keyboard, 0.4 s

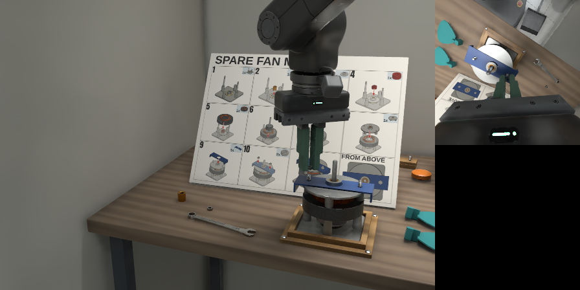R 148 263 726, 0 100 0, -98 0 -21, 9. Base. Camera 383, -1 30 95, 100 2 0

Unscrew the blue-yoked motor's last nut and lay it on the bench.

> a36 r4 w11 e16 x9
